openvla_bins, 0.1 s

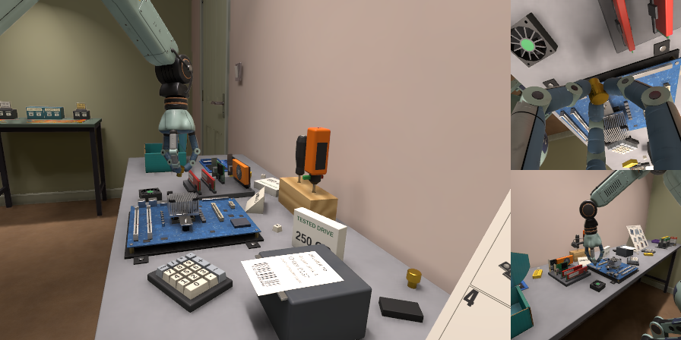R -201 -8 820, 3 100 7, 86 1 -50, 17, tips 0 -15 146, 15 9 146, -14 9 146. Base. Camera 303, 4 -97 -25

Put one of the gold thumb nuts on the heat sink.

131 131 115 122 152 127 5 128 128 128 128 128 128 128 128 128 128 128 128
